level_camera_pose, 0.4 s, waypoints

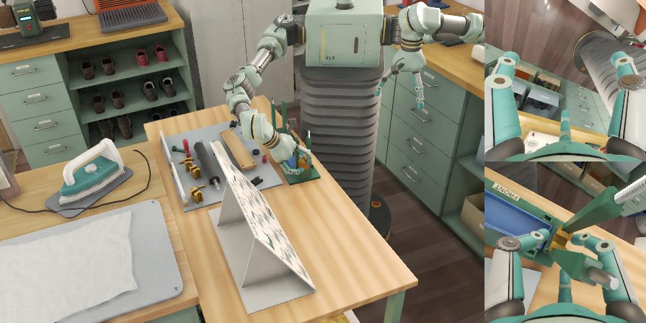R 119 903 1191, 61 77 18, 27 1 -96, 33, tips 0 -36 147, 16 9 146, -17 9 146. L 450 721 1282, 0 100 0, -97 0 23, 142, tips 0 82 147, 71 -41 147, -71 -41 147. Base. Camera 1875, -5 59 80, 100 9 0
R530726548561577518527501404033t500500500i500500500m500500500 L613680571500600500403500523142t500500500i500500500m500500500 B500500500

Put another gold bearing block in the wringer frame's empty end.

R526691549553584511549480415033t500500501
